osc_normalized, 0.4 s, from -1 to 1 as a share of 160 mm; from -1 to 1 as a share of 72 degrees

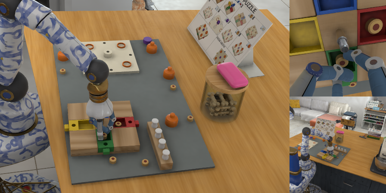R 324 -234 50, 7 -6 -100, 69 -71 9, 23, tips 0 19 122, 18 9 149, -18 9 148. Base. Camera 17 -1304 1152, 30 71 -64, 94 -32 9

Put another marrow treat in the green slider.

[0.000, 0.000, 0.000, 0.000, 0.000, 0.000, 0.63, 0.000, -0.001, -0.001, 0.018, 0.007, 0.004, -0.019, 0.009, 0.004, 0.000, 0.000, 0.000]
